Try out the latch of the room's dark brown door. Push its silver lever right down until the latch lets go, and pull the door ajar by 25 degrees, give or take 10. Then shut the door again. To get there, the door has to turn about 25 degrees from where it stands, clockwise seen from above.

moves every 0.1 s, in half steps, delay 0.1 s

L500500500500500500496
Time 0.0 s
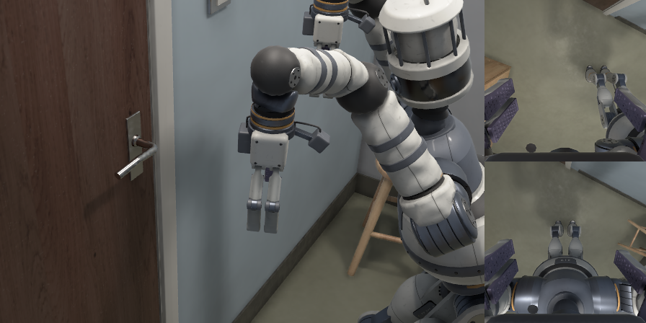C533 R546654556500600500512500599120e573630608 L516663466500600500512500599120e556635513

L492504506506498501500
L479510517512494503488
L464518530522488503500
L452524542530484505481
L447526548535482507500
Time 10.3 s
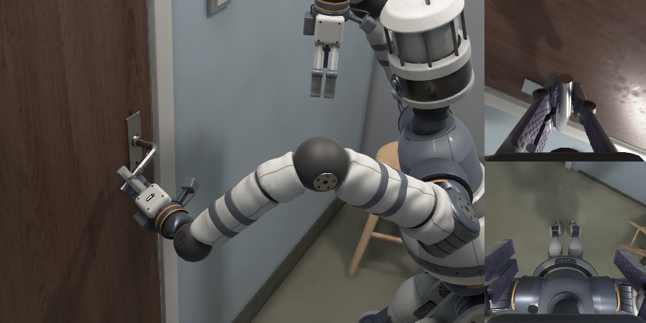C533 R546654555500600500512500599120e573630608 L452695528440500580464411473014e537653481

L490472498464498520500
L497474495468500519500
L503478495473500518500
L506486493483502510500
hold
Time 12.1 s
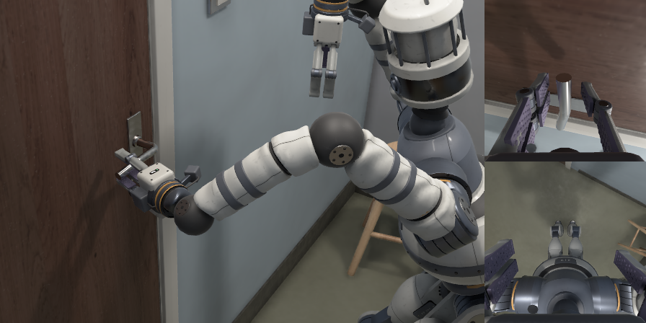C533 R546654556500600500512500599120e573630608 L452689526439513578480402500051e544644485

L557490428500500500540e538472462
L564488417500500500540e543470459
L564486417500502500527e533472490
L555490427e515480522
L545492443e504488534
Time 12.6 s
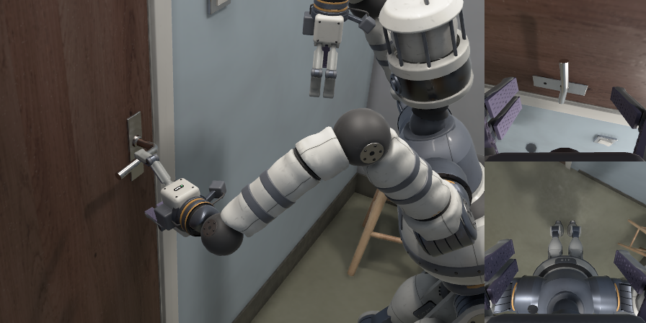C533 R546654555500600500512500599120e573630608 L465686509439512578480402500119e552637478

L527492466e500494523
L513496483e499500510
hold
hold
hold
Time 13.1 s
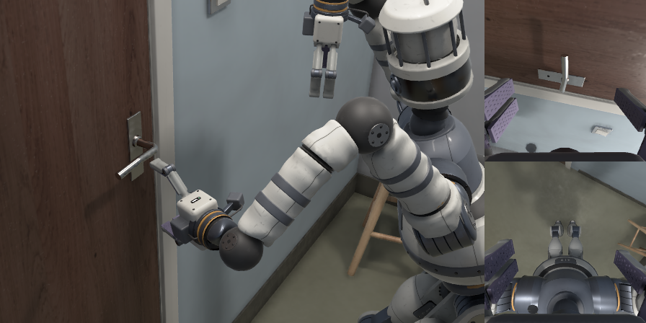C533 R545654556500600500512500599120e573630607 L472685501439513578480402500120e553635482

hold
hold
hold
hold
hold
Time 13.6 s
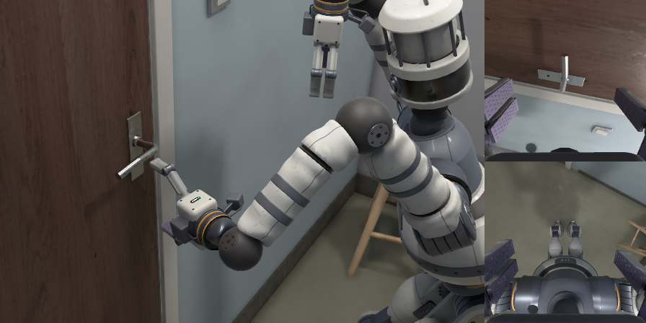C533 R546654556500600500512500599120e573630607 L472685501439513578480402500120e553635482

hold
hold
hold
hold
hold
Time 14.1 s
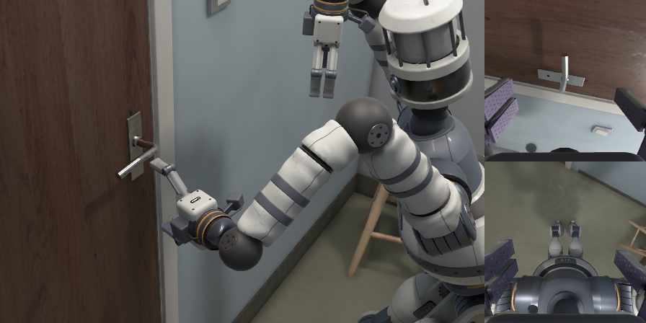C533 R546654556500600500512500599120e573630607 L472685501439513578480402500120e553635482

done
